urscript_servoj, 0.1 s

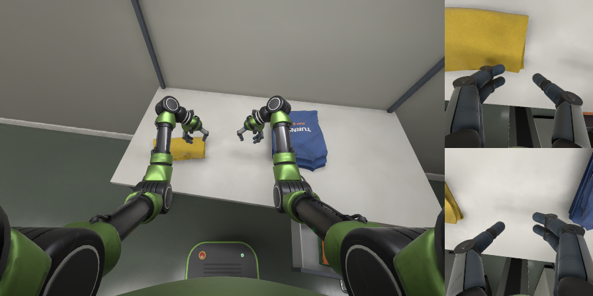R joints 0 26 79 46 -101 101, 624 -129 935, 0 9 -100, 0 -100 -9, 46, tips 0 -32 145, 12 31 146, -12 31 147. L joints 0 26 80 47 -100 101, 622 125 935, 0 -10 -100, 0 -100 10, 45, tips 0 32 146, 12 -31 147, -12 -31 147. Torso joints 675. Base. Head 0 57. Camera 105 1 1667, 54 0 -84, 0 -100 0
servoj([0.0006, 0.4599, 1.3800, 0.8112, -1.7565, 1.7625]) # right
rq_move(162) # right
set_thumb([0.000, -0.032, 0.145]) # right
set_index([0.012, 0.031, 0.146]) # right
set_middle([-0.012, 0.031, 0.147]) # right
servoj([-0.0086, 0.4543, 1.3884, 0.8117, -1.7520, 1.7707]) # left
rq_move(163) # left
set_thumb([0.000, 0.032, 0.146]) # left
set_index([0.012, -0.031, 0.147]) # left
set_middle([-0.012, -0.031, 0.147]) # left
set_torso([0.675])
set_base([0.000, 0.000, 0.0000])
set_head([0.0007, 1.0000])

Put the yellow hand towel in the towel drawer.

servoj([0.0017, 0.4591, 1.3817, 0.8122, -1.7573, 1.7621]) # right
servoj([-0.0097, 0.4536, 1.3904, 0.8109, -1.7521, 1.7720]) # left
set_thumb([0.000, 0.032, 0.145]) # left
set_base([0.008, 0.053, 0.0122])
